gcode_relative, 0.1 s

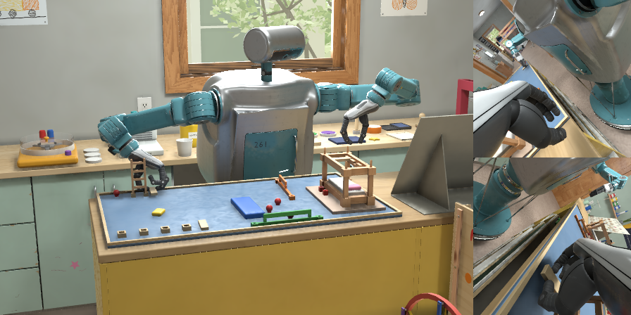R 284 -459 13, 32 -4 -95, 13 99 0, 7, tips 17 30 106, 18 62 108, 6 43 73. L 338 223 121, 0 0 -100, 23 97 0, 22, tips 15 -28 124, 23 -65 125, 6 -65 125. Base. Camera 2159 -973 591, -89 38 -24, 39 92 -1

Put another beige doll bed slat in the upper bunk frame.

T1 G91 G1 X-0.2 Y-0.4 Z19.0 A0.0 B0.0 C0.0 S0.0
T1 M100 (thumb) 0.9 -1.1 1.1
T1 M100 (middle) 0.0 0.0 -1.6
T2 G91 G1 X0.0 Y0.0 Z0.0 A0.0 B0.0 C0.0 S22.4
